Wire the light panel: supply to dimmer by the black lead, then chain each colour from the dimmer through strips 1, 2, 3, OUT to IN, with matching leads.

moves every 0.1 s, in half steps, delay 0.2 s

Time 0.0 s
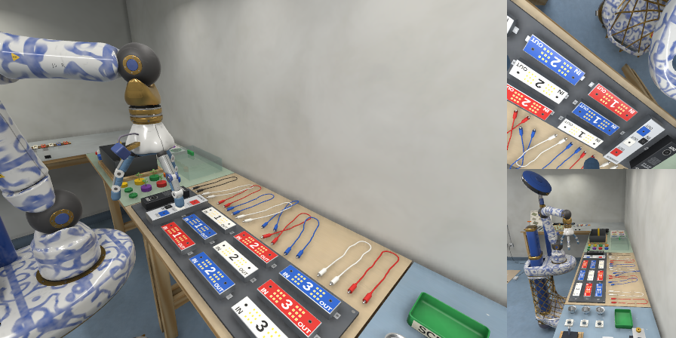C521 R449557371500600499423501563142t500418647i571541647m429541647e368499365

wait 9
R499500503
R496506521498496501500t500506500i495497500m505497500
R491514544498494501500t500512500i490494500m510494500
R486522572497490503500t500511500i490494500m510494500
R482528591498486505500t500509499i491495499m509495499
R481534605496484506500t500506500i491495500m509495500
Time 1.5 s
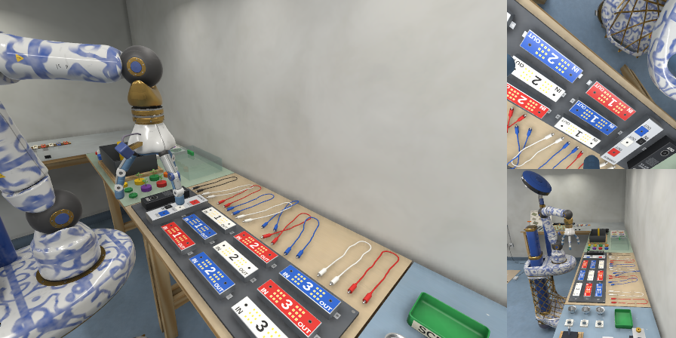C521 R448559377500600498421501561130t500427647i563536647m437536647e368499366

R480536612496484506500t500505500i490495500m510495500
R479536615496484506500t500506500i490494500m510494500
R478536617498484505500t500507500i490494500m510494500
R478536617498482505500t500508500i490494500m510494500
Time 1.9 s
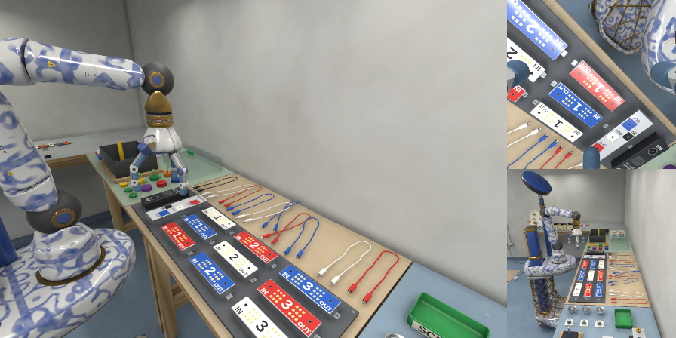C521 R444566399496600494414500552107t500435647i552530647m448530647e373497372

R477536615498482505500t500508500i490494499m510494499
R478538617498482505500t500508500i490494495m510494495
R479538619499484507500t500508500i490494490m510494490
R480536616499484507500t500508500i489494487m511494487
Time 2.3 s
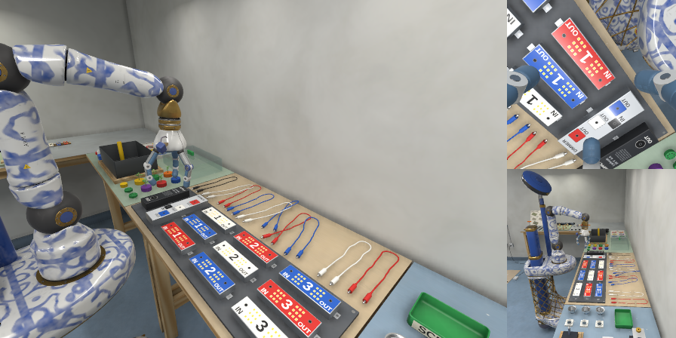C521 R440573423493599490409498540082t500445647i540523646m460523646e380496384

R480536616499484507500t500511496i490494491m510494491
R482536616499482507500t500512491i490494495m510494495
R482536616499482507500t500512489i491495499m509495499
R482534607501484506500t500512490i495497499m505497499
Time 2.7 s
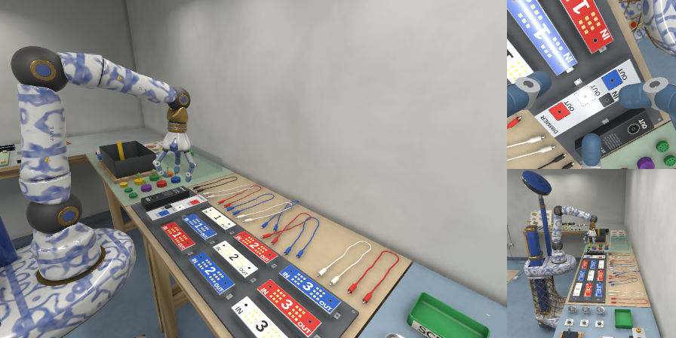C521 R436581447490599487405494529053t500457645i526515633m474515633e387499403

R483530593500488504500t500510494i495497500m505497500
R487522569500490504500t500507497i496498500m504498500
R494514549t500505499
R498506525503496501500t500505500
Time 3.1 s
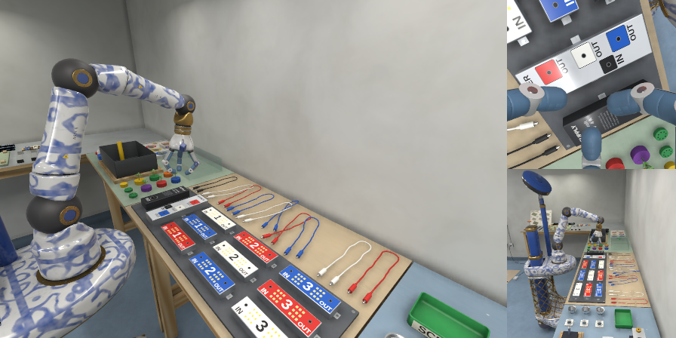C521 R431588469487598483402490518030t500473633i518510633m482510633e391505418

Rt500505500
Rt500503499i497498498m503498498
Rt500507496i491494494m509494494
Rt500501500i499500500m501500500
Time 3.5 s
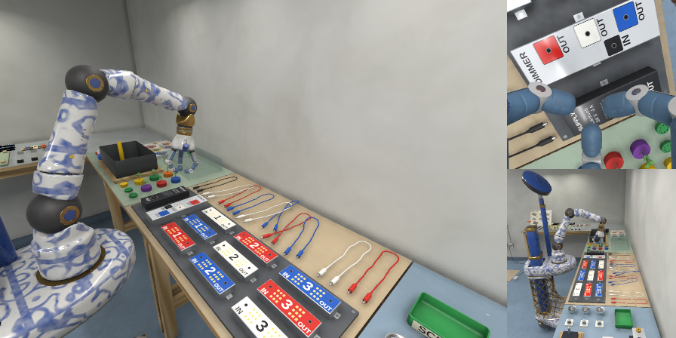C521 R431589473487598484402490516024t500478633i516510633m484510633e392506421

Rt500504499i496498498m504498498
R500496500t500499502i505503503m495503503
R500484500e497484503
R500466500e497466503
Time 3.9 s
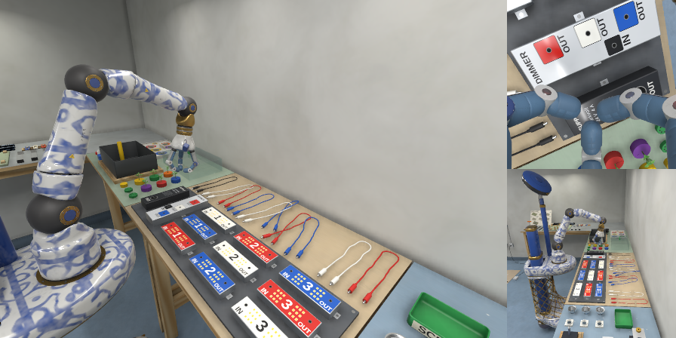C521 R431589473487598484402490517014t500482631i512507630m488507630e392506420

R500452500e500454500
R502444499e501454497
R500450500e499456498
R500454500e500458500
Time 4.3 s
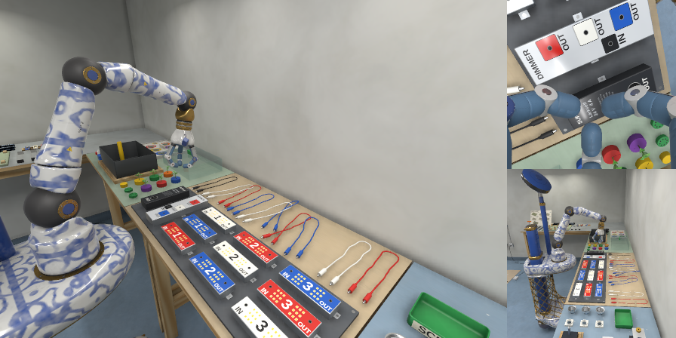C521 R431579473487598484402490517021t500481632i516509632m484509632e392497420

R500458500e500458500
R500468500e501460502
R500484500e502470504
hold
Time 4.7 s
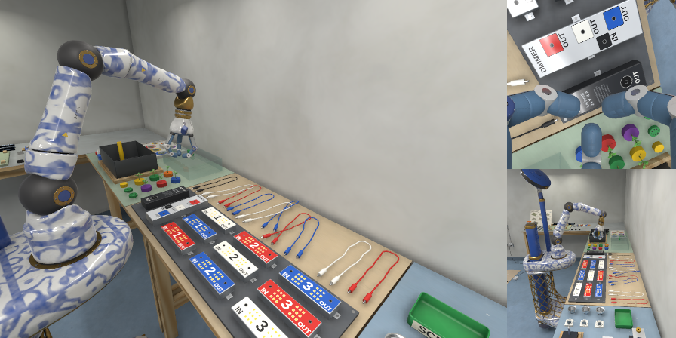C521 R431571473487598484402490517021t500481632i516509632m484509632e391489421

hold
hold
hold
B500500499
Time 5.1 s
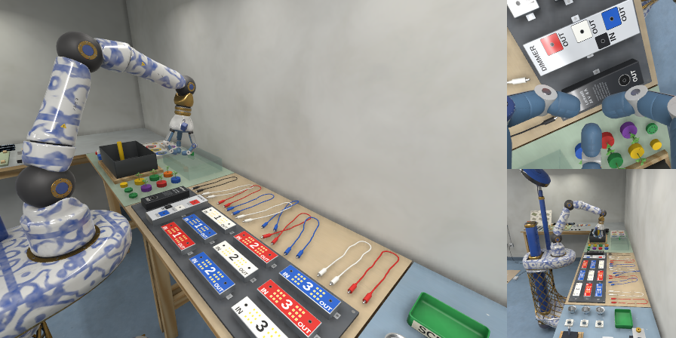C521 R431571473487598484402490517021t500481632i516509632m484509632e392487421

B503499490
B507496473
R502500499 B511494457
B512493451
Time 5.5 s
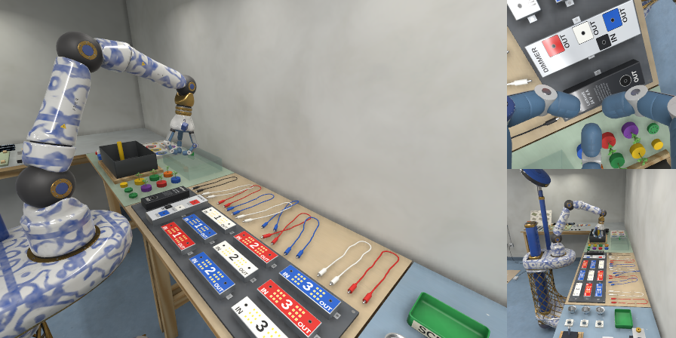C521 R438570470486598485403490521021t500481632i516509632m484509632e394487421

B511495457
B506497474
hold
hold
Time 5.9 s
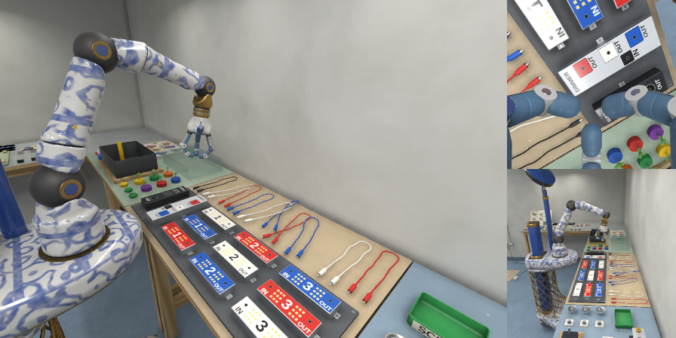C521 R452571464484598486406489531021t500481632i516509632m484509632e404487419

hold
hold
hold
hold
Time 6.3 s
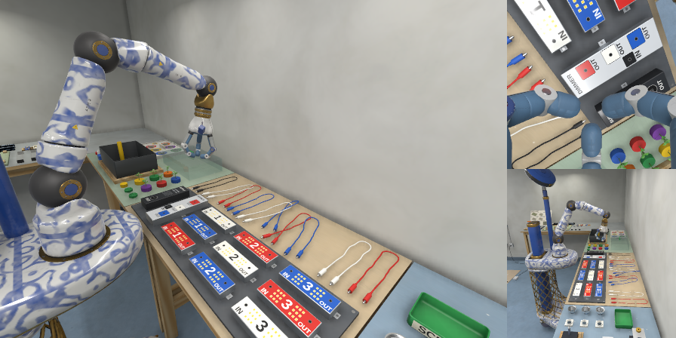C521 R451571464485598486406490531021t500481632i516509632m484509632e404487419

R493516519499500503500
R485534540495500504500
R477554565493500508500
R471566581492500510500
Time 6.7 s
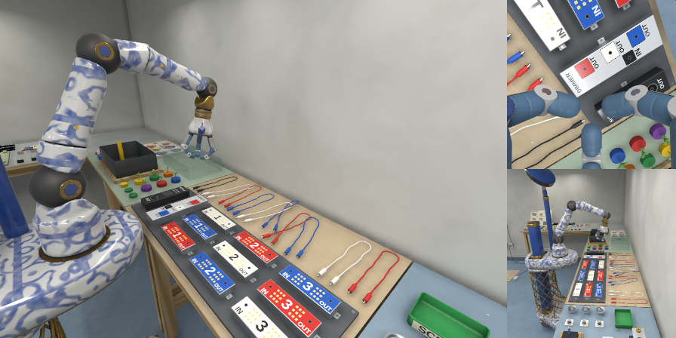C521 R449574468483597485406489531021t500481632i516509632m484509632e405489422

R465578593490500511500
R463582598490500511500
R462584601491500513500
R462584601491500513500
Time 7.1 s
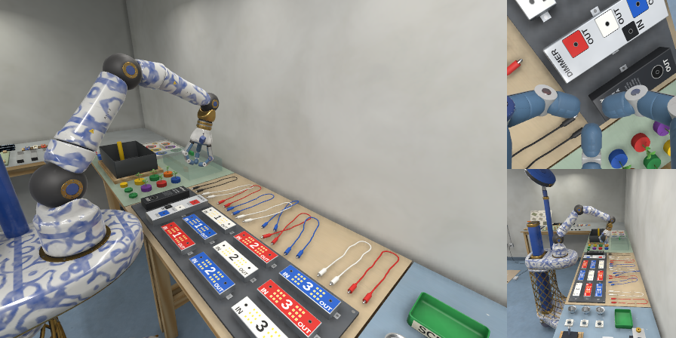C521 R443589486476594477407484532021t500481632i516509632m484509632e411503439

R462586601491500513500
R464586595492500512500
R472590574493500510500
R484592547496502506500
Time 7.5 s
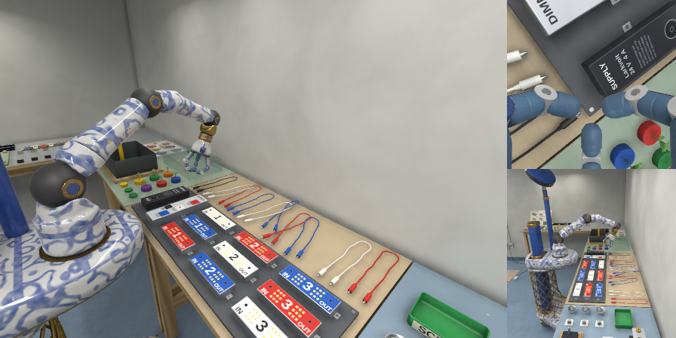C521 R434608508467589469408478533021t500481632i516509632m484509632e416529457

R491580524
R497556508
R500528500
hold
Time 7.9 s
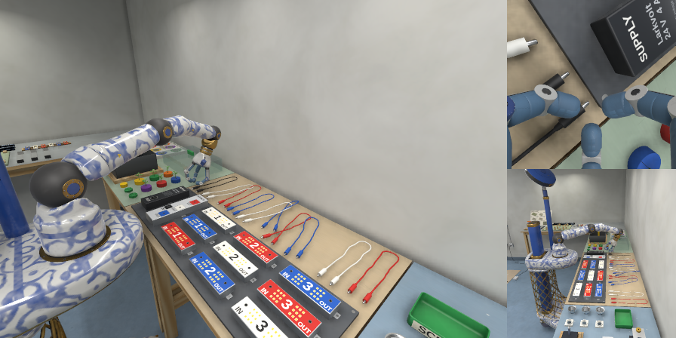C521 R432622512465588468409477534021t500481632i516509632m484509632e418548462

R503500501
hold
hold
R504494514505500496500
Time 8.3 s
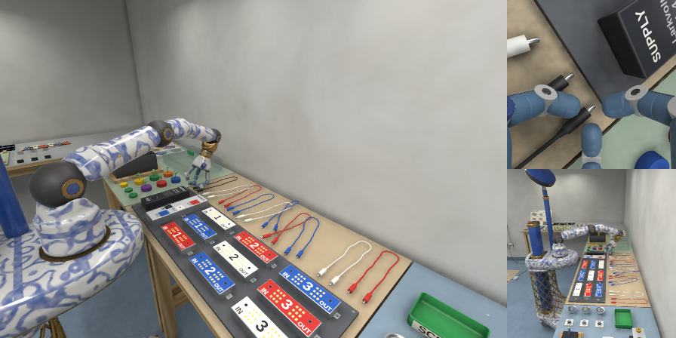C521 R432623513465588468409477534021t500481632i516509632m484509632e418549462

R507490525507500492500
R504498524507502492500
R503508516504502494500
hold
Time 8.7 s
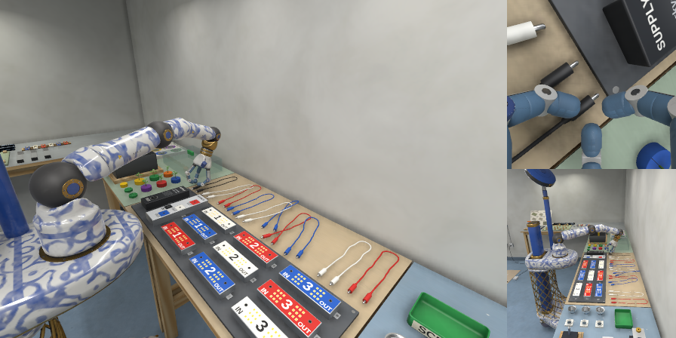C521 R433623516469591472408479534021t500481632i516509632m484509632e418550462

hold
hold
R498510496503498501500
R497518497503494501500
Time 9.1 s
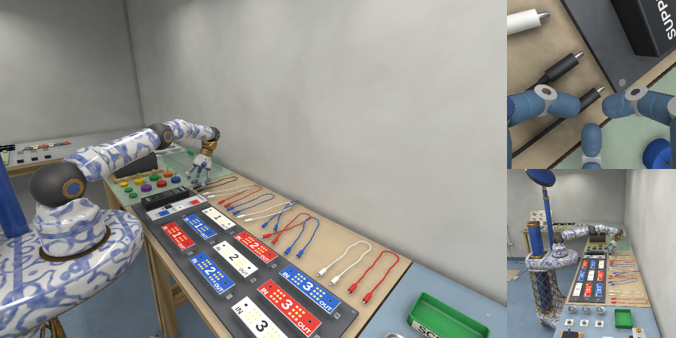C521 R433624517470591473408480534021t500481632i516509632m484509632e417551463

R497518497
R496514502
R495510504
R494508507
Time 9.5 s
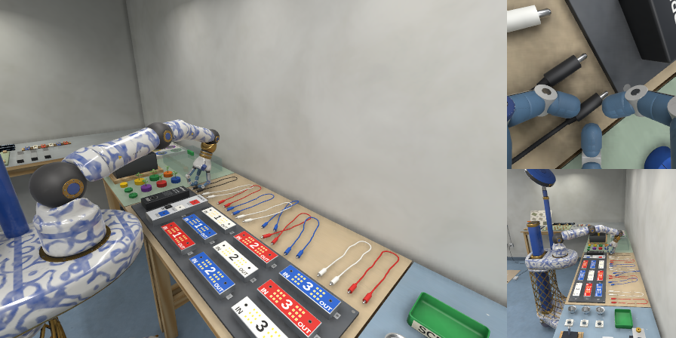C521 R433627517470591473407479531021t500481632i516509632m484509632e417551463

R493504508500502500500
R493500508500504500500
R497496503500504500500
R501492497
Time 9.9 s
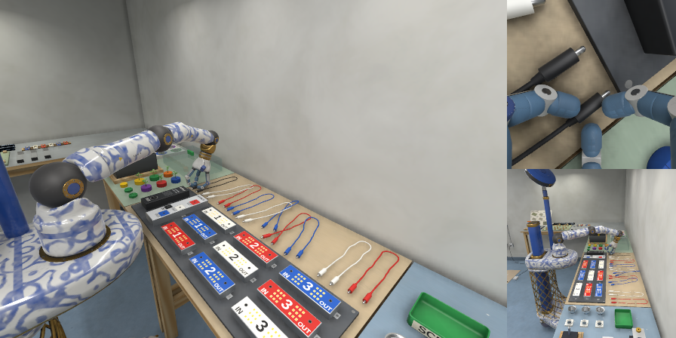C521 R431628519470591473408479533021t500481632i516509632m484509632e417554463

R503490497
R503490497
hold
hold
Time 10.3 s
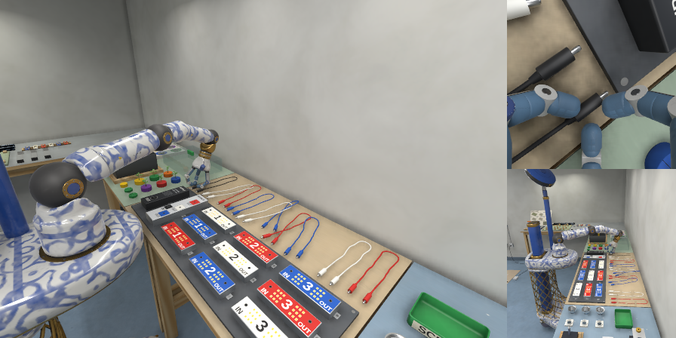C521 R432626518470592473408479534021t500481632i516509632m484509632e417552463

hold
hold
R500502500498502501500
R500506500497502499500
R500508500
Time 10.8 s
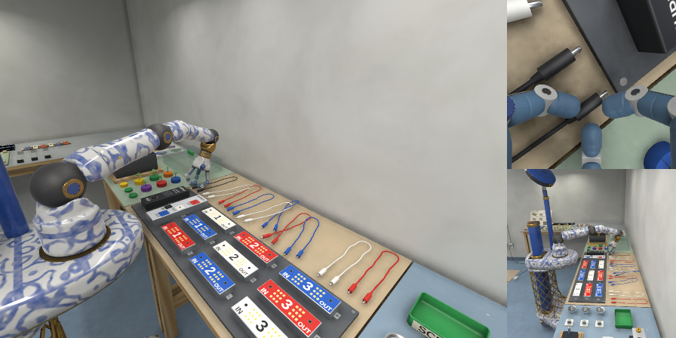C521 R432626518469591473408479534021t500481632i516509632m484509632e417553463

R500510500
R502510499
R502512499
R500500500
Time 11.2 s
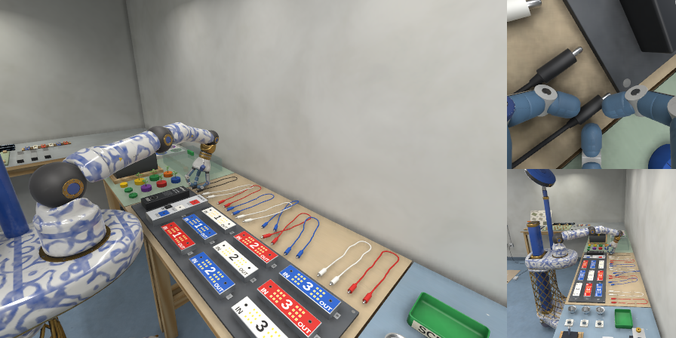C521 R432628518470591472408480535022t500481632i516509632m484509632e417555463

hold
hold
hold
Ri500500501
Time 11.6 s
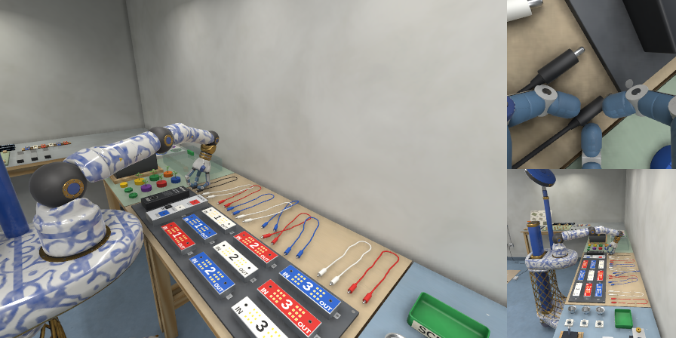C521 R432628518470591473408480535022t500481632i516509632m484509632e417555463

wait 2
R500504500
R500512500
R500514500
hold
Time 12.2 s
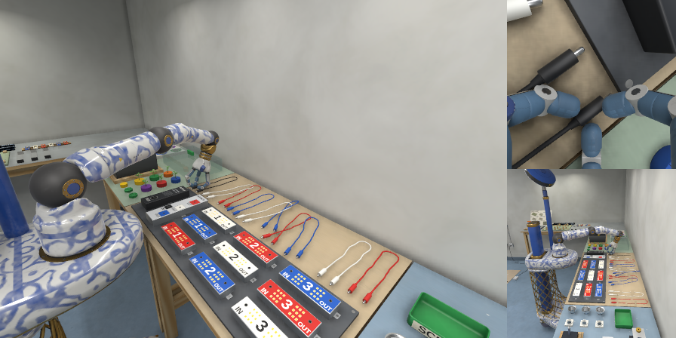C521 R432629518470591473408480535022t500481632i517509632m484509632e417555463

hold
Rt500500502
Rt500503502i497499502m502498501
R500514500t500504501i496499501m503497501
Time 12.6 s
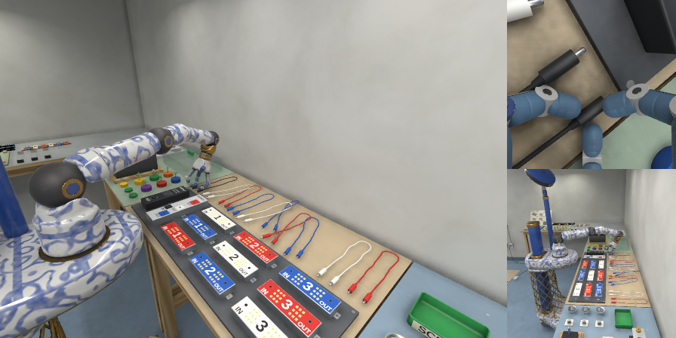C521 R432629518470591473408480535021t500482632i517509632m485510632e417555463

Rt500504501m504497501
Rt500498500m504497500
R498516501i496498501
Rm499500500
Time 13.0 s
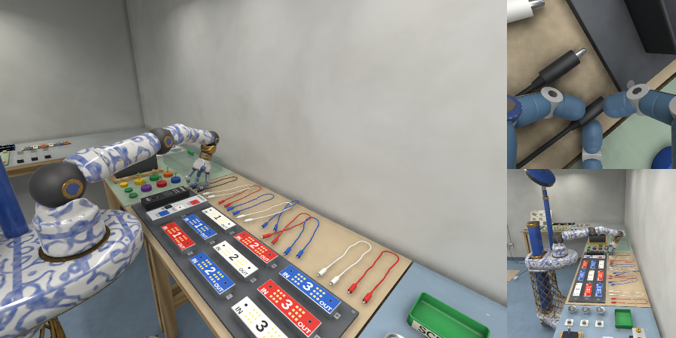C521 R432629518470591473408480535016t500485632i517509632m488507633e417556463

Rt500501500i498500500m502499498
Rt500504499i495498498m505497496
Rt500506497i491496496m509495494
hold
